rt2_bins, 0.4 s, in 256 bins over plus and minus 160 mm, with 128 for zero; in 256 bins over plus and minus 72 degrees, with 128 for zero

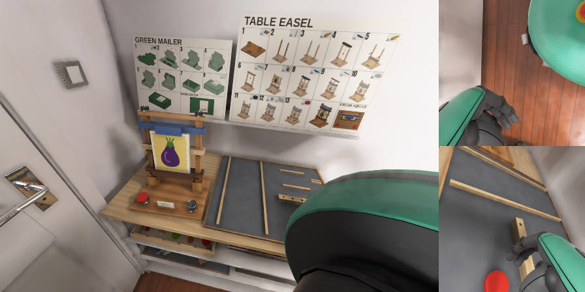R 115 -587 835, -1 0 -100, 98 22 -1, 54, tips 14 12 124, 24 81 125, 6 81 126, -10 41 66, -22 39 59. L 4 360 399, -68 16 -72, -73 -9 67, 25, tips 15 -27 124, 21 -67 126, 4 -66 125, -12 -68 122, -27 -70 109. Base. Head -36 31. Camera 109 -53 1360, 65 -50 -57, -58 -81 5

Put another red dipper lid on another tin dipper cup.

0 127 128 125 128 128 128 111 128 128 128 128 128 128 128 128 128 128 128 128 128 128 128 128 128 128 128 128 128 188 128 128 128 128 128 128 128 128 128 128 128 128 128 128 128 128 128 128 128 128
